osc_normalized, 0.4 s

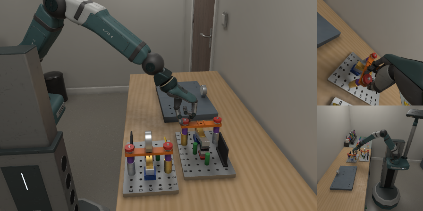R -103 -603 126, -10 2 -100, -15 -99 0, 5, tips -1 33 123, 25 61 125, 6 45 69. Base. Camera -880 -467 596, 88 -5 -46, -6 -100 -2

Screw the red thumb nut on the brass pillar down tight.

[0.000, 0.000, 0.000, 0.000, 0.000, 0.000, 1.00, 0.030, 0.001, -0.007, -0.022, 0.005, 0.003, 0.000, 0.000, 0.000, -0.001, 0.000, -0.002]
